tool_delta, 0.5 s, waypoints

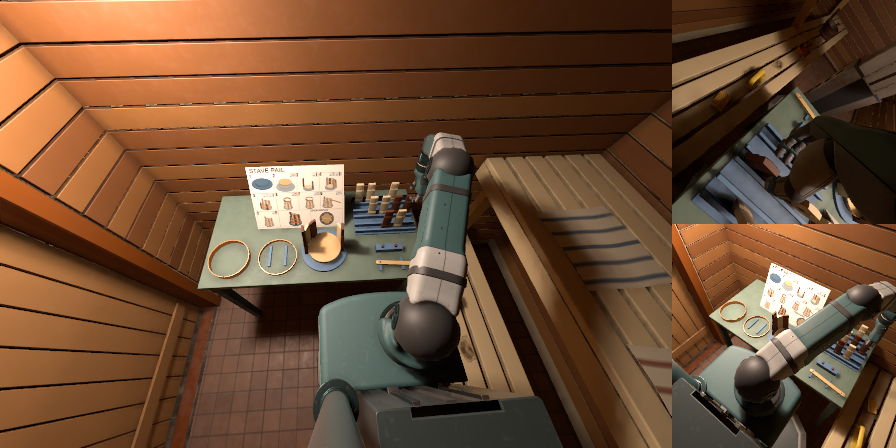R 343 774 650, -14 92 36, 5 37 -93, 30, tips 15 25 124, 24 70 126, 7 69 125. Base. Head -4 58. Camera 1744, 0 85 53, 100 0 0

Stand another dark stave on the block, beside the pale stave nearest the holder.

R504512531500500500499t500500500i500500500m500500500 B500500500
